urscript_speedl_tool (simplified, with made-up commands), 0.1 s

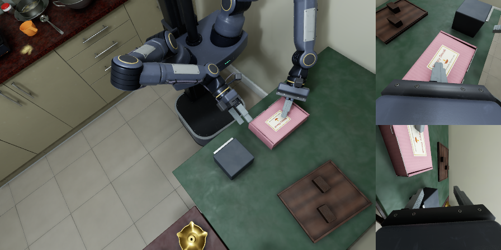R 78 789 376, 56 44 -71, 27 -90 -34, 77. L 247 863 423, -29 68 -67, -90 3 43, 0. Base. Camera 931, -16 89 42, 98 18 0

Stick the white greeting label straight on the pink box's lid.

right: speedl(in_tool([-0.012, 0.011, -0.004, 0.00, 0.00, 0.00]), a=5)
right: rq_move(76)
left: speedl(in_tool([0.000, 0.000, 0.000, 0.00, 0.00, 0.00]), a=5)
left: rq_move(255)
set_base([0.000, 0.000, 0.00])
